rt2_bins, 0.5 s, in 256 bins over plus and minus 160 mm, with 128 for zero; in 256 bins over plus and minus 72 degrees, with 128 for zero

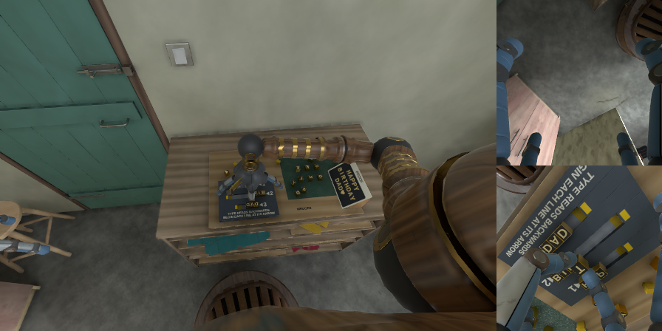R 495 -140 78, 0 0 -100, 98 -17 0, 18, tips 0 -19 179, 129 0 170, 0 19 180, -129 0 170. L 365 556 300, 0 0 -100, 0 -100 0, 195, tips 0 110 179, 110 0 179, 0 -110 179, -110 0 179. Base. Head -16 55. Camera 104 -17 846, 55 -16 -82, -28 -96 0

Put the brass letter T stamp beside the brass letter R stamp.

0 128 129 118 128 128 128 250 128 128 128 128 128 128 128 128 128 128 128 128 128 128 128 128 128 128 0 128 128 128 128 128 128 128 128 128 128 128 128 128 128 128 128 128
